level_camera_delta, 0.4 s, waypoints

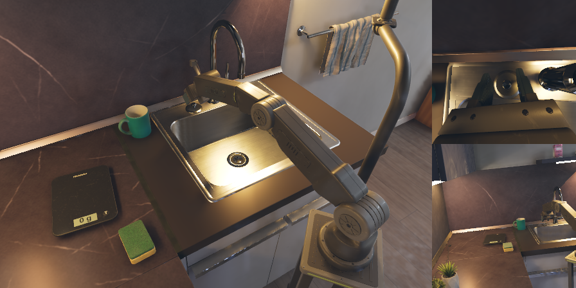R -93 671 1020, -42 73 53, 79 0 62, 44. Camera 899, 0 67 74, 100 0 0

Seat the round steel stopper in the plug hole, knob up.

R500520500500500500460
